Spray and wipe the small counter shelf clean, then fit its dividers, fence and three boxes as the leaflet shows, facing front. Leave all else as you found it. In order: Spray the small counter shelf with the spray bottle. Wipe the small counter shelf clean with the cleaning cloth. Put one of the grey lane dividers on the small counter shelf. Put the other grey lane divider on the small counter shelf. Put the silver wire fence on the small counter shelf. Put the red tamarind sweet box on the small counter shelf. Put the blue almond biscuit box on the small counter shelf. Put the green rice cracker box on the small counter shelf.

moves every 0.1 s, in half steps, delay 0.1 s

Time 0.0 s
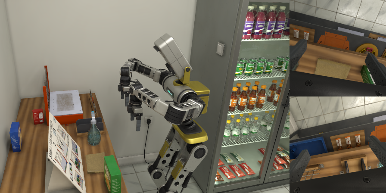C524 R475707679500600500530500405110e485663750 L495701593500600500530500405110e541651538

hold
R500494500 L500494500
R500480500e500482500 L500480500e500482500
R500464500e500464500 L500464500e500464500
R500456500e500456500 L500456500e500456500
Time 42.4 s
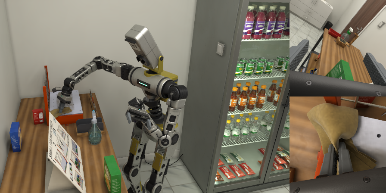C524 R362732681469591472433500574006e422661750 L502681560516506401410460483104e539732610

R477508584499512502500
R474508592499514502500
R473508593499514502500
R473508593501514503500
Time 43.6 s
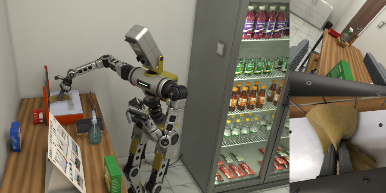C524 R345732737454587480459499591006e437661762 L502681560516506401410460483104e539733610

R473508593498514504500
R474508592499514502500
R476508593499514502500
R485508591499514502500
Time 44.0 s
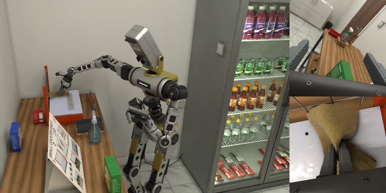C524 R339732759449585483469500595006e435663761 L502681559516506401410460483104e539733610

R521508572500510500500
R559508548e558504537
R578508522e579498544
R577508492501496498500e575494538
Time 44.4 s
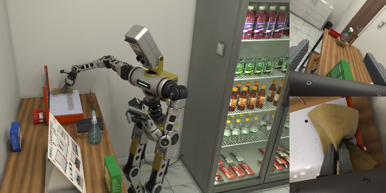C524 R346732770447584486474500596006e440663764 L502681560516506401410460483104e539733610

R559508455500490496500
R541508424501488494500
R531508408502486492500
R528508405501484494500
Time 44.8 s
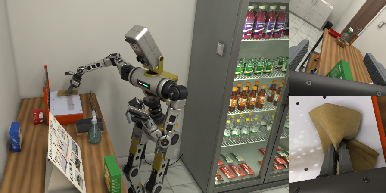C524 R358732756450585484466498594006e452658770 L502681560516506401410460483104e539733610

R527508407501484494500
R529508407501486494500e495488497
R530508406501486494500e493492497
R530508406501486494500e483498494
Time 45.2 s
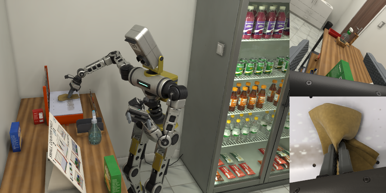C524 R363732739454587480458498591006e451655769 L502681560516506401410460483104e539733610

R530508406502484492500 Le502498501
R528508405501484494500e471498486
R529508407501486494500e471498486 Le496504500
R530508406501486494500
